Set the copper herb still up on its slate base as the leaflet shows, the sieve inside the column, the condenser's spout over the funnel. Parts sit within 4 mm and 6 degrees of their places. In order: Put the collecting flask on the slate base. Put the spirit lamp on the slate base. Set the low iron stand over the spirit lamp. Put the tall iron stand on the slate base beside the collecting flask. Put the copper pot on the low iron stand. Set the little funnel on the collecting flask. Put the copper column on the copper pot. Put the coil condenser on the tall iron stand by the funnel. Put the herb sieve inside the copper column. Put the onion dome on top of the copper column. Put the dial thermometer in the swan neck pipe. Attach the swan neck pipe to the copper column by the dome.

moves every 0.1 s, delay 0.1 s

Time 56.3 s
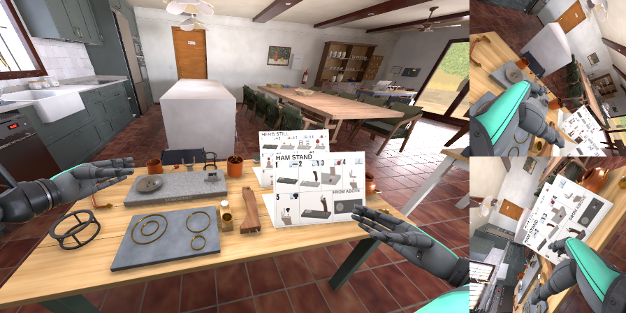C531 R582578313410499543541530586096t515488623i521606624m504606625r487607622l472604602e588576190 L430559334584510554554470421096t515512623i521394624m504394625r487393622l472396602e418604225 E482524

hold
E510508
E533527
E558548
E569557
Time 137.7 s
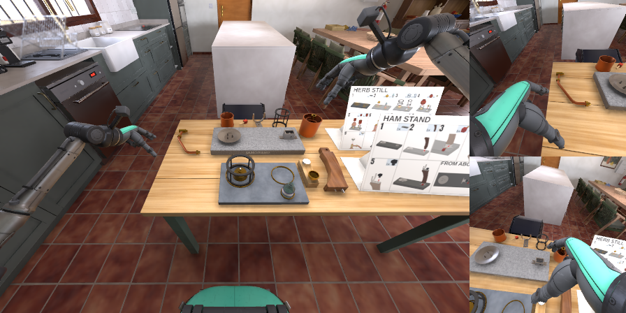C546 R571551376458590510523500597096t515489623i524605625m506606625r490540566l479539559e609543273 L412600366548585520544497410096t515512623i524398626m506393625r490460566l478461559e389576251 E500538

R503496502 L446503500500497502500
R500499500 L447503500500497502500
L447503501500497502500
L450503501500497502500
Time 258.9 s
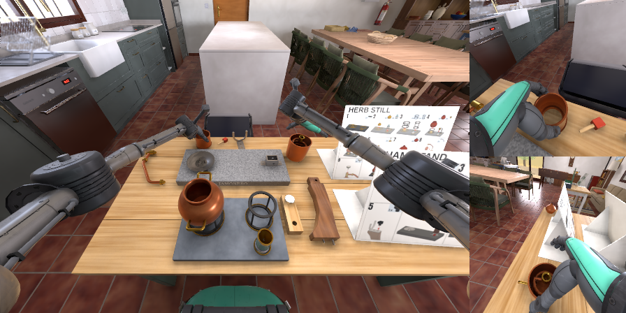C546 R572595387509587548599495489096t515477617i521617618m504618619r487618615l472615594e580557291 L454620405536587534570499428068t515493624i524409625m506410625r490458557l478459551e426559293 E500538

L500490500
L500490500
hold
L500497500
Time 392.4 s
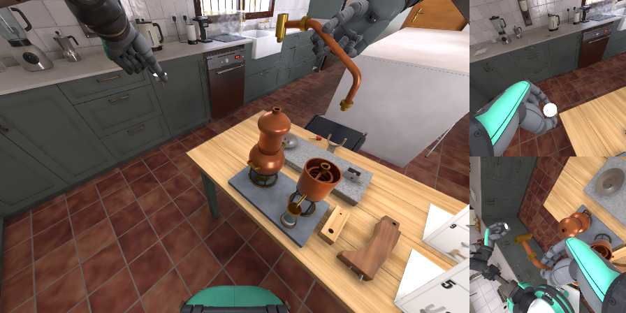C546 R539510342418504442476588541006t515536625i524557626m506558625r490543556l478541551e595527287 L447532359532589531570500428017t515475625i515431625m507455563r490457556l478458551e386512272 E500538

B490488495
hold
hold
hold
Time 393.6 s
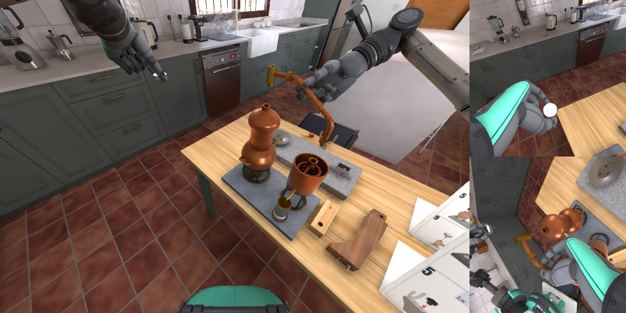C546 R537536341419501441473588539006t515536625i524557626m506558625r490543556l478541551e602540281 L447533359532589531570500428017t515475625i515431625m507455563r490457556l478458551e388512270 E500538

R500511499
Rt505518493i497486494
hold
hold
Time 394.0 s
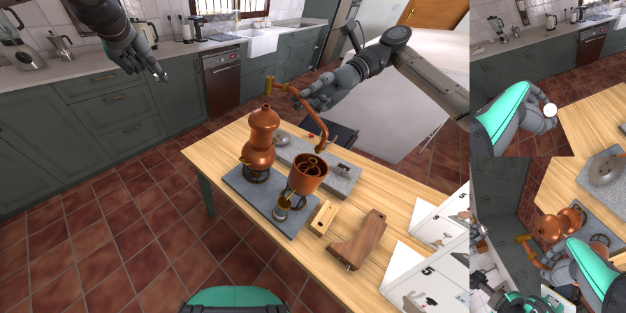C546 R537540341419500441472588539006t515536625i523557625m506558625r490543556l478541551e603542280 L447533359532589531570500428017t515475625i515431625m507455563r490457556l478458551e388512271 E500538

R500507501
R501514501
R501515500499500500500
R501510500
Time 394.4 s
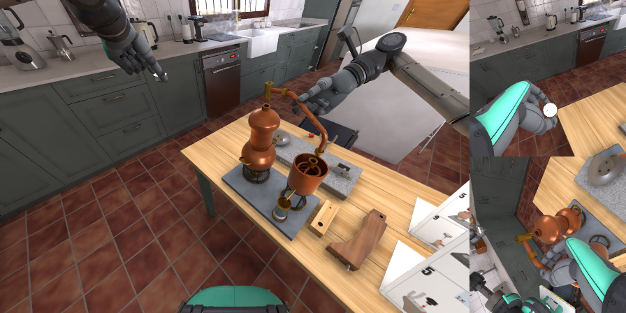C546 R537544341419500441472588539006t515536624i523557625m506557625r490543556l478541551e603543279 L447533359532589531570500428017t515475625i515431625m507455563r490457556l478458551e388512271 E500538

R500505499
hold
hold
R500499500t503518494m500493497
hold
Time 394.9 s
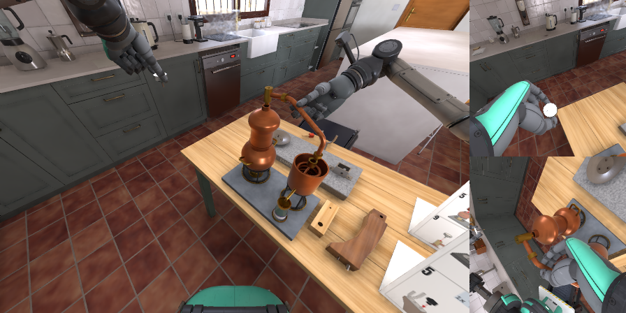C546 R537546341419500441472588538006t515536624i523557625m506557625r490543556l478541551e604544279 L447533359532589531570500428017t515475625i515431625m507455563r490457556l478458551e388512271 E500538

R500500500501500501500
hold
R500500499502500502500
Lt500488497
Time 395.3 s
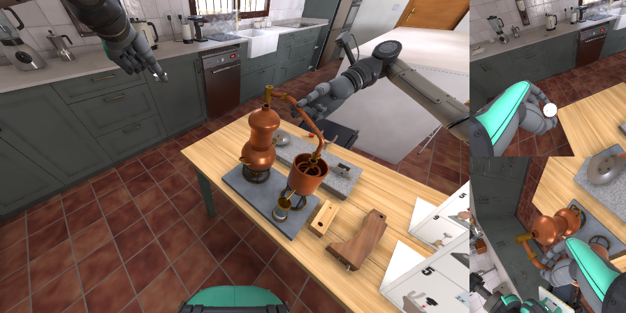C546 R537546341419500441472588539006t515535625i523557625m506557625r490543556l478541551e604544279 L447533359532589531570500428017t515475625i515431625m507455563r490457556l478458551e388512271 E500538

R500500500501500501500
hold
hold
R500499499
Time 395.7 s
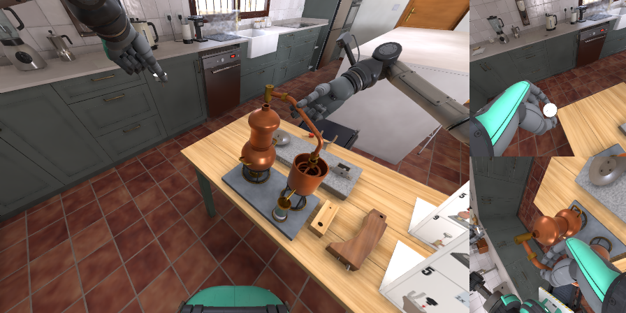C546 R537547341419499441470586540006t515535625i523557625m506557625r490543556l478541551e604545279 L447533359532589531570500428017t515475625i515431625m507455563r490457556l478458551e388512271 E500538

hold
R500499499499499499500
R500500499499498499500
R500501500
R500503500
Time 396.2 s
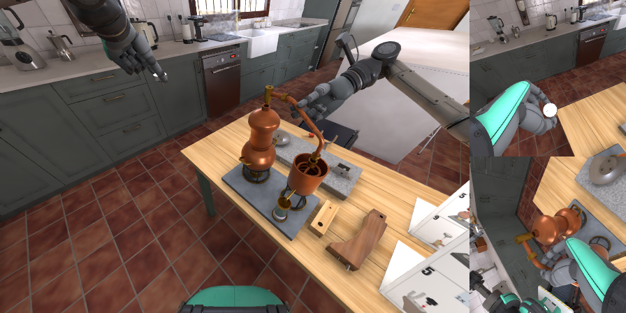C546 R537547341420500440470587539006t515535625i523557625m506557625r490543556l478541551e603544279 L447533359532589531570500428017t515475625i515431625m507455563r490457556l478458551e388512271 E500538

R500503499
R500503499
R500503499
R500503500
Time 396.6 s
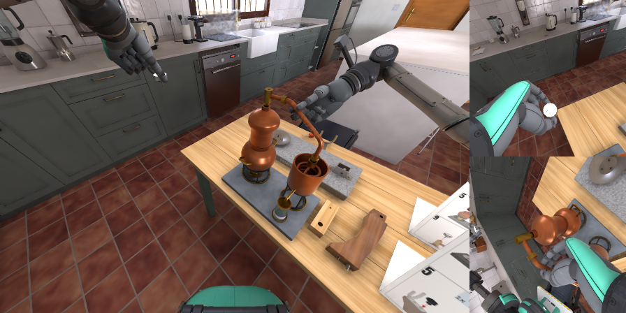C546 R537548341420500440470587539006t515535625i523557625m506557625r490543556l478541551e603545279 L447533359532589531570500428017t515475625i515431625m507455563r490457556l478458551e388512271 E500538

R500504500
R500505500
R500504499
R500503499
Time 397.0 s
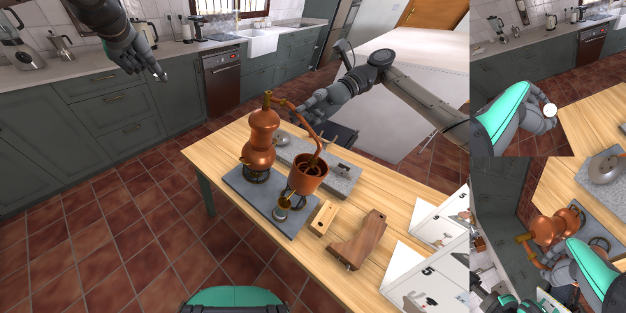C546 R537550341420500440470587539006t515535625i523557625m506557625r490543556l478541551e603546279 L447533359532589531570500428017t515475625i515431625m507455563r490457556l478458551e388512271 E500538

hold
R500502500
R500499499
Ri498488495m500494497
hold
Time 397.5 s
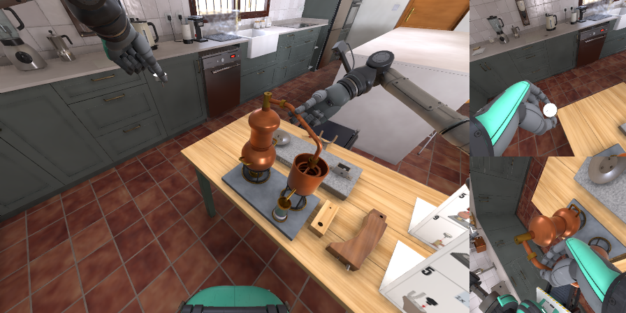C546 R537551341420500440470587539006t515535625i523556625m506557625r490543556l478541551e603546279 L447533359532589531570500428017t515475625i515431625m507455563r490457556l478458551e388512271 E500538

hold
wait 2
R501500500t502511497i499493498m499497499
Rt500501500i500499500m500499500
Rt500499500i500501500m500501500
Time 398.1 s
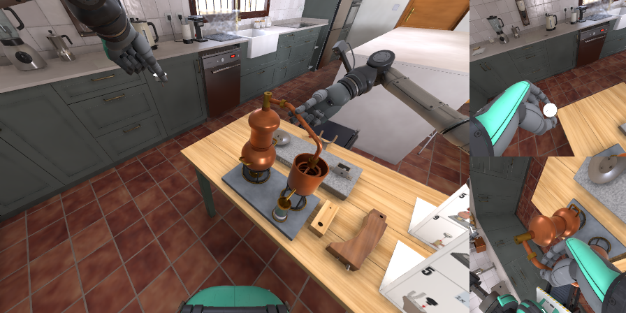C546 R537551341420500440470587539007t515535625i523557626m506558626r490543556l478541551e603546279 L447533359532589531570500428017t515475625i515431625m507455563r490457556l478458551e388512271 E500538

Rt500498500i500501500m500501500
Rt500498499i499502499m500502499
Rt500498500i500502500m500503500
Rt500493500i500508500m500507500r500499502l500499502
Rt500493500i500508500m500508500r500498506l500498505
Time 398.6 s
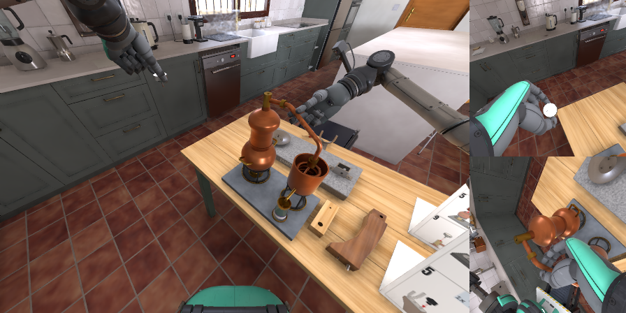C546 R537551341420500440470587539012t515532624i523559625m506560625r490543556l478541551e603546279 L447533359532589531570500428017t515475625i515431625m507455563r490457556l478458551e388512271 E500538

Rr500498504l500499504
Ri500503500r500497504
Rr500498504l500500502
hold
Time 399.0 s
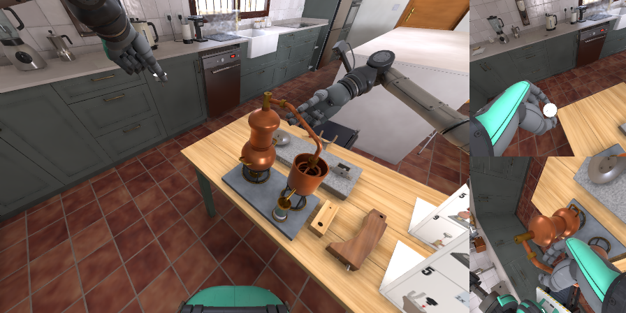C546 R537551341420500440470587539027t515526625i523567625m506568625r490541561l478540555e603546279 L447533359532589531570500428017t515475625i515431625m507455563r490457556l478458551e388512271 E500538

R503499502
R511499507r500500502l501500502
R516500511
R515500512r500501501
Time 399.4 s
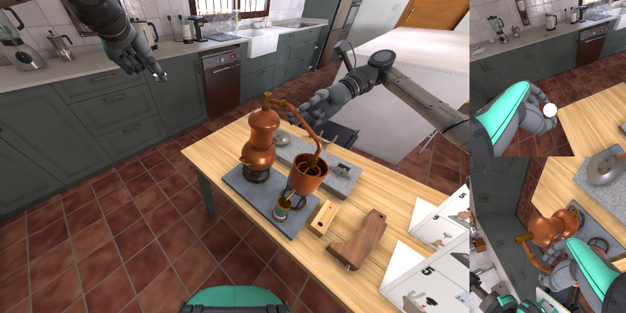C546 R539551343420500440470587539027t515525624i523568625m506568625r490539564l478540557e603546280 L447533359532589531570500428017t515475625i515431625m507455563r490457556l478458551e388512271 E500538

R511500508r500501501l500500501
hold
hold
Rl500499501
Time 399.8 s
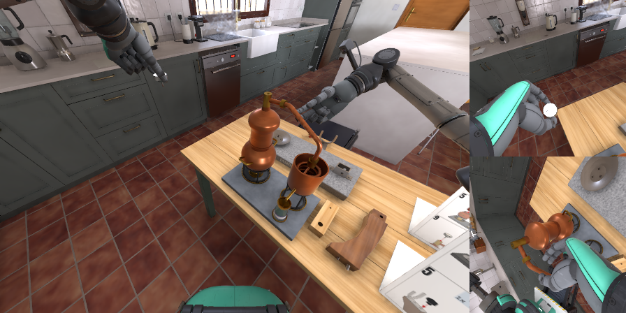C546 R544551346420500440470587539027t515525624i523568625m506568625r490540566l479540559e600545282 L447533359532589531570500428017t515475625i515431625m507455563r490457556l478458551e388512270 E500538

R500500500
L507499500500502500500t502487497
L523499499500507500500
L539499499500512500500
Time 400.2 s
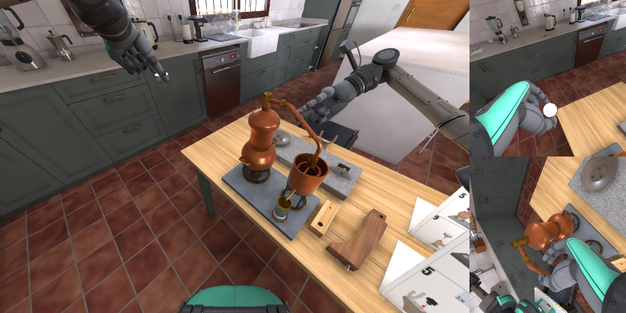C546 R544551346420500440470587539027t515525624i523568625m506568625r490540566l478539560e601545282 L450533359533589530568500427017t515475625i515431625m507455563r490457556l478458551e388512271 E500538

L549498499500516500500
L554497499501517500500e520494517
L555498499501518499500e522493517
L555498498500518499500e523495517
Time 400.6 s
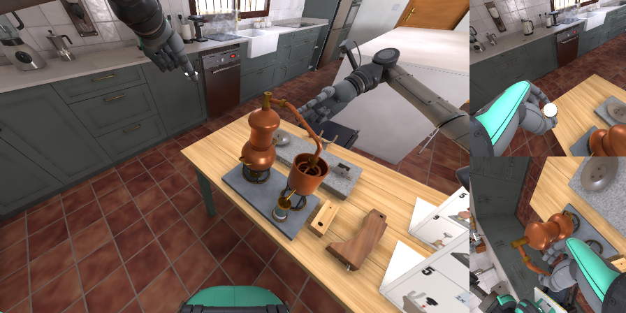C546 R544551346420500440470587539027t515525624i523568625m506568625r490540566l478539560e600545282 L471532358539589522550500413017t516475625i515431625m507455563r490457556l478458551e395510277 E500538

L555497498500518499500e526496518
L555498499501517499500
L556497499501517499500
L554498499501517500500
